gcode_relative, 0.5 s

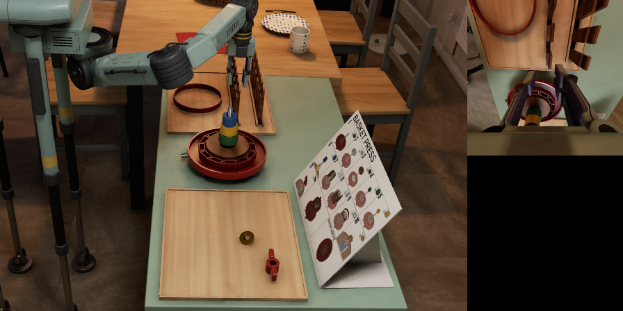R 675 71 185, -1 0 -100, 100 7 -1, 34. Base. Camera 525 -1712 1187, 7 80 -59, 100 -4 7

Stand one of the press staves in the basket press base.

G91 G1 X5.5 Y15.0 Z-14.6 A0.0 B-0.1 C-1.7 S31.6
